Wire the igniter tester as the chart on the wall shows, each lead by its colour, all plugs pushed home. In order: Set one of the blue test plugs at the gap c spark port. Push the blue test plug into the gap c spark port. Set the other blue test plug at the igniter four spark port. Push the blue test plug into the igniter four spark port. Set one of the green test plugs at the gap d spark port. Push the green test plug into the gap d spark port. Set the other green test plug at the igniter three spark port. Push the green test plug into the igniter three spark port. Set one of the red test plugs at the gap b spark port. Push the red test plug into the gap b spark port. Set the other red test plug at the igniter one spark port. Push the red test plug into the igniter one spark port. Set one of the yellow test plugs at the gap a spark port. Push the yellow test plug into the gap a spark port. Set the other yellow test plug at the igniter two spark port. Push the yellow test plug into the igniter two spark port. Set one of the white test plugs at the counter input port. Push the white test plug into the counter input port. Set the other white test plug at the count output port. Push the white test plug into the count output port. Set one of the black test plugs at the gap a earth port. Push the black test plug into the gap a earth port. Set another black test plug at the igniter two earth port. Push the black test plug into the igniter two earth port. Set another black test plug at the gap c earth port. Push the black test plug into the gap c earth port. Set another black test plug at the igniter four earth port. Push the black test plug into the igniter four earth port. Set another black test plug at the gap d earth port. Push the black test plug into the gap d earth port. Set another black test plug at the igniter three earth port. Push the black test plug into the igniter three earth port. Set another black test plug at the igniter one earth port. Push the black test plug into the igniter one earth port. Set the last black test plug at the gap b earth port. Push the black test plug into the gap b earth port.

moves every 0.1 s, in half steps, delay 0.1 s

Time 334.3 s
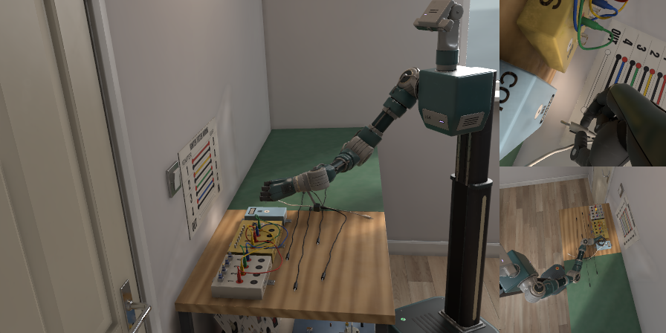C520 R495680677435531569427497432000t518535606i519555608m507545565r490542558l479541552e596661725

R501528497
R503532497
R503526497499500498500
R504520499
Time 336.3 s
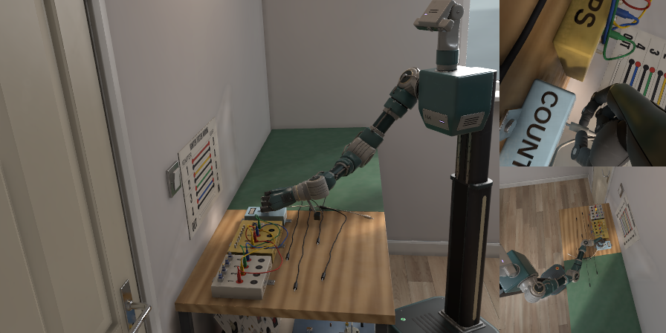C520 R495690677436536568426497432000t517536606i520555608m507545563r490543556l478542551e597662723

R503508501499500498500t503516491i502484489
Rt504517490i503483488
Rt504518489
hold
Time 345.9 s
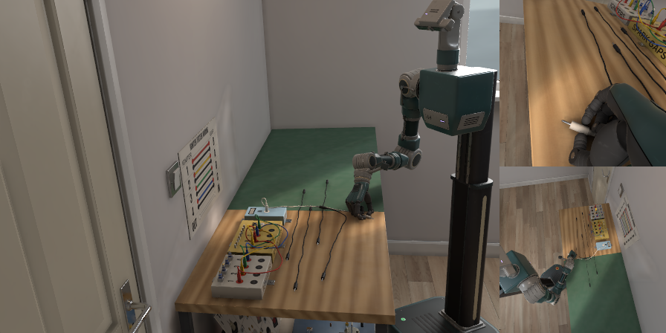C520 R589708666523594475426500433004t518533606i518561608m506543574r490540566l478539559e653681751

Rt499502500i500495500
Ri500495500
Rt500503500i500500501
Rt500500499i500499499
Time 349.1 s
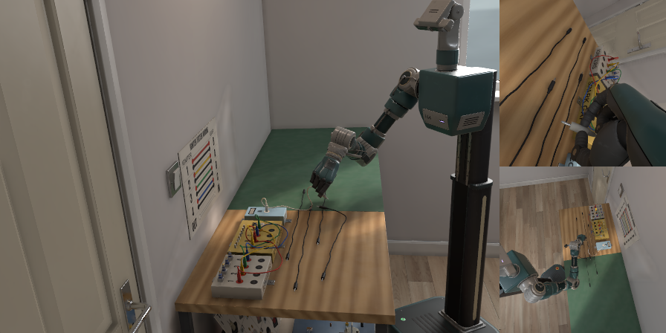C520 R542674653455588515468500405000t518535606i519555607m506545563r490543556l478542551e601665736

R441492484507480531500
R439492484508480533500
R439494484506480534500
R436494488504480535500
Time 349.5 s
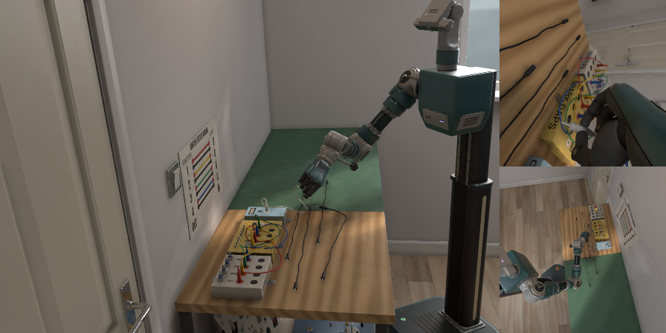C520 R526672650432572511484500401000t517535606i519555608m506545563r490543556l478542551e596661737

R434496490502480533500
R431498494502480533500
R428500495502480533500
R426502496500480534500
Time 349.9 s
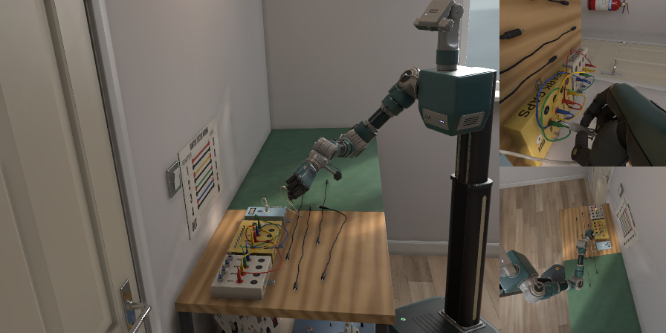C520 R512671649417556503496500400000t517535606i519555608m506545563r490543556l478542551e592657740

R423504499495480534500
R424512503495480532500
R427516506495482527500
R442522505495488521500
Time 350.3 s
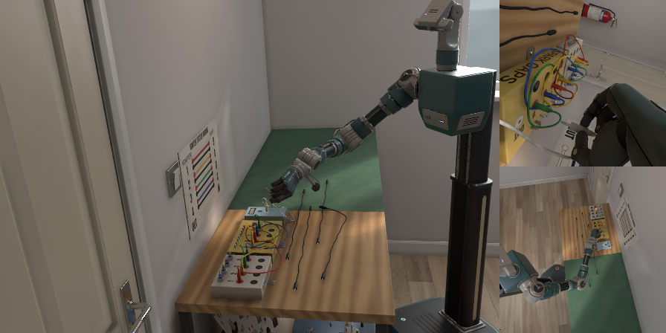C520 R493673649407535489511499401000t517535606i519555608m506545563r490543556l478542551e587651741

R463530503496494512500
R485534499498496507500
R497528499t501505498i501494497m500500499
R504518499t501503498i501496498
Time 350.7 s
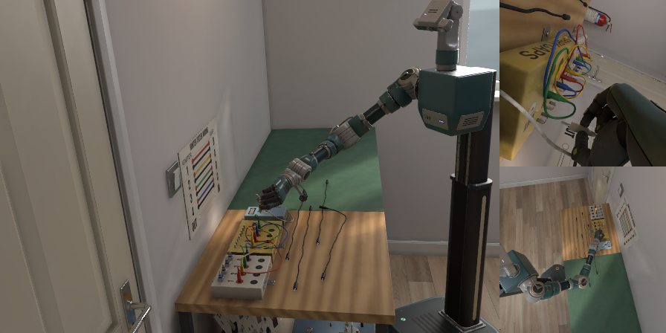C520 R489680649406531486513498401000t518535606i519555608m506545563r490543556l478542551e585650739

Rm500500501r500499501
R504502499l501499501
Rm500500502
hold
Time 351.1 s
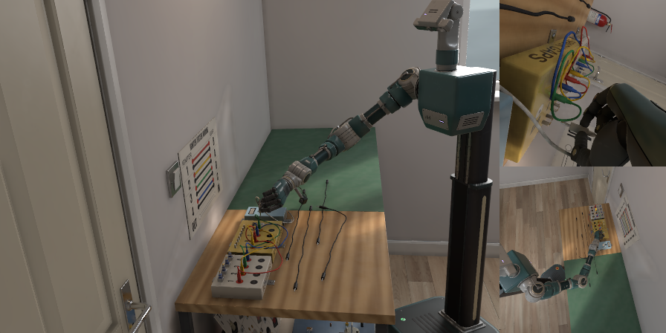C520 R489680649406531486514498401000t518535606i519555608m506545564r490542557l478541552e586650739

hold
R506512498497500499500
R507524497495500498500
R506530498
R504526499
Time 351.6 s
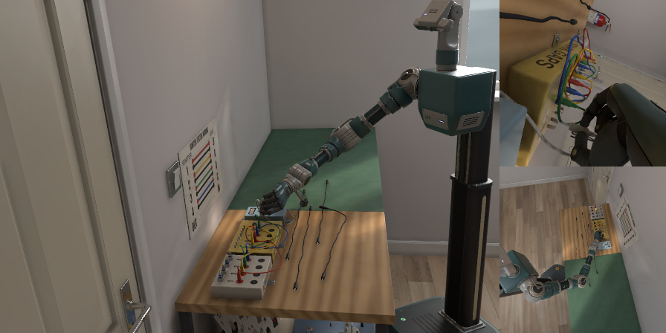C520 R489685649406532486514495401000t518535606i519555608m506545565r490542557l478541552e586651737

R504520499
R504516499
R504510499
R504508499
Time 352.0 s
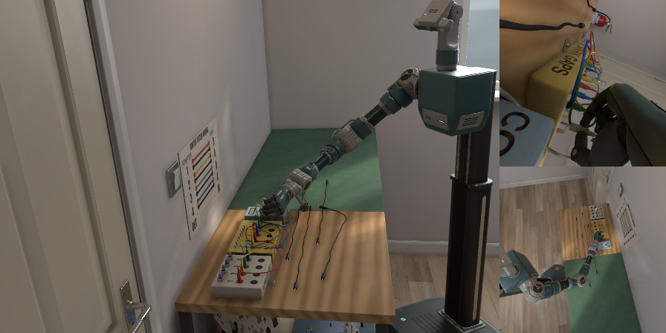C520 R490689649406532486514495401000t518535606i519555608m506545565r490542557l478541552e587652736

hold
hold
hold
Rt500506498i501494497r500500501
R502500499t501509496i502491495r500501500
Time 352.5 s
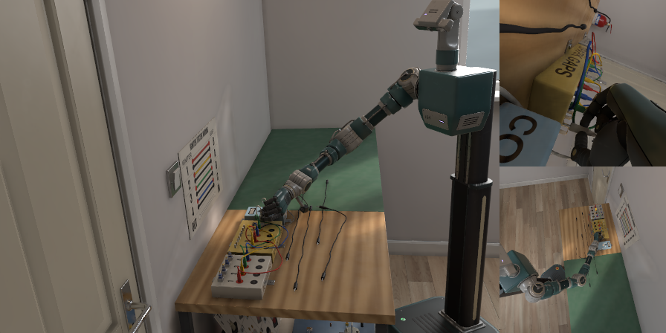C520 R489689649406532486514495401000t517535606i519555608m506545565r490542558l478541552e587652736

R503504501499500498500m500500499r500501499
R503506501500500496500l500501499
R503510503502500493500t501510495i499490494
R503510501t502512494i500488493m500500499r500500499
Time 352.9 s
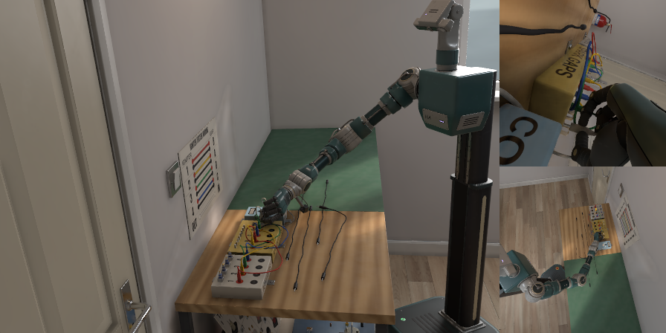C520 R489690649407534486513495401000t516535606i519555608m506545564r490543557l478542551e586651736

R503510501500500496500t503514493i502487492
R504510499500500496500t503515492i503486491
Rt504517490i504484489
Rt503519489i504482488
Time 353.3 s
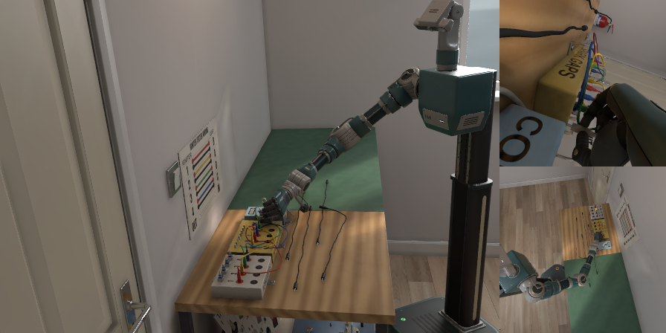C520 R489691649408536486513495401000t516536606i519555608m506545563r490543556l478542551e585649736

hold
hold
R504502500t504517490i504484489m500500501
R504498499t503509495i502492494m500498503r500498503l500499501
Rt501501499i500502498m500497507r500497508l501499504
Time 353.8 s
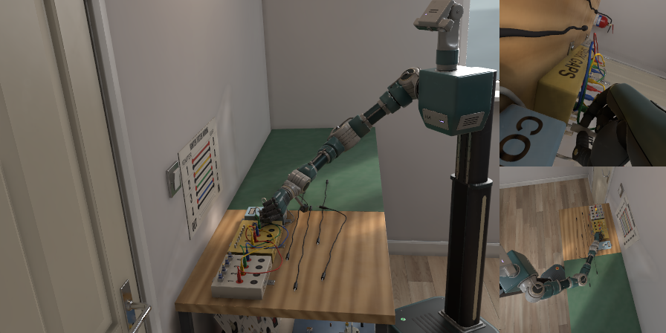C520 R489691649408536486513495401000t517536606i519555608m506544564r490542557l478542551e585649736

R504496499t501497500i499506499m500499510r500498506l501498505
R504490499503498501500i499506500m500501508l500499504
R504480499504498500500t501497501i499505501m500500502r500500502
R501474497504500500500i500501500m500501502r500500502l500500502
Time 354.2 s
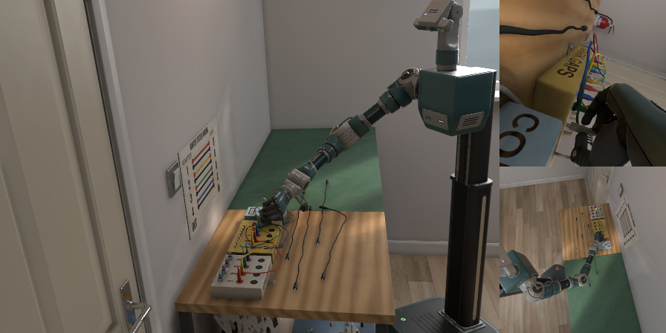C520 R489689649408537485514496401004t517533606i518562608m507543573r490540563l478540556e584648737

R501476497504500500500r500500502
R501484497503500501500t500501500r500500502
Rt500501500l500500501
hold
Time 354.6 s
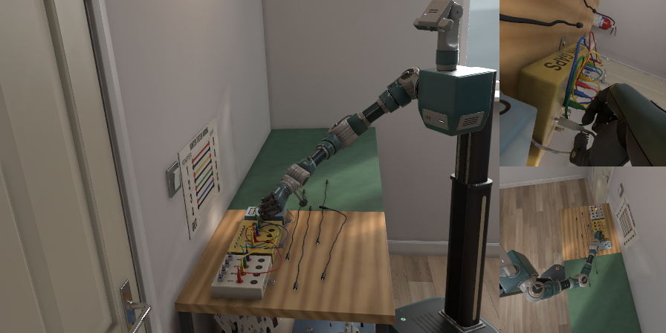C520 R489686649408537486514498401004t518533607i518561608m507544574r490540566l478540558e583647738

Rt500502500i500497500l501499502
Rt500504500i501495500
hold
Ri501495500
Ri500495500
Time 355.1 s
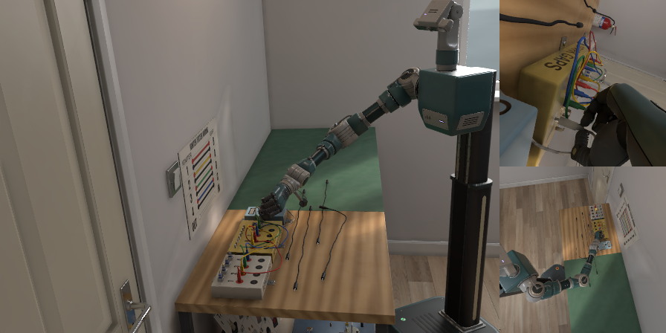C520 R489686649408537486514498401000t518537607i519556608m507544575r490540566l479539560e583647738

Rt500502500i500495500
Rt500501498i500498498m500500499l500500499
Rt501511493i502490493m500500497r500500497l500500498
Rt502518489i504484489l500500497
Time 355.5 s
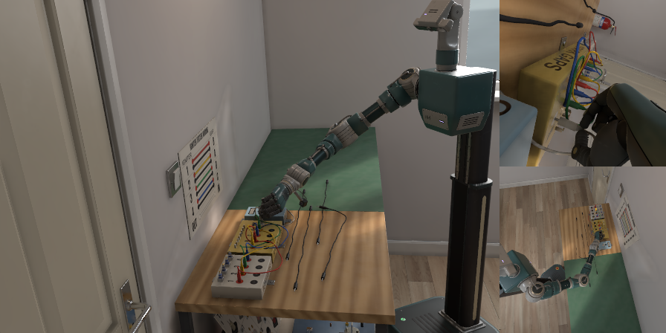C520 R489686649408537486514498401000t518537606i520554607m507544573r490540566l479539559e583647738

Rt502518489i503483489m500500497r500500497l501500497
Rm500500497r500500497
Rm500500497r500500497l501501498
Rm500500497r500500497l500500498
